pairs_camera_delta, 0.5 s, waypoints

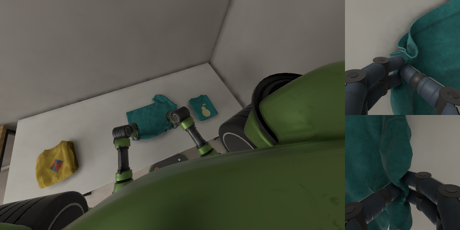R 3 76 847, 3 52 85, 74 56 -37, 0, tips 0 -8 146, 12 6 147, -12 5 147. L -256 160 850, 4 55 83, 11 -83 54, 0, tips 0 6 146, 12 -6 147, -12 -7 148. Base. Camera 881, 0 -43 -90

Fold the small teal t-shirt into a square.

R: position x=-18 y=-47 z=+16 rotation rx=-5.9 ry=+2.6 rz=-1.3 thumb thumb_x=+0 thumb_y=+28 thumb_z=-17 index index_x=+0 index_y=-23 index_z=-12 middle middle_x=+0 middle_y=-21 middle_z=-11 | L: position x=-8 y=-16 z=+0 rotation rx=-4.9 ry=+2.1 rz=-1.0 grip=+1 thumb thumb_x=+0 thumb_y=-28 thumb_z=-18 index index_x=+0 index_y=+23 index_z=-13 middle middle_x=+0 middle_y=+23 middle_z=-13 | base forward=+0 left=+0 turn_left=+0.0
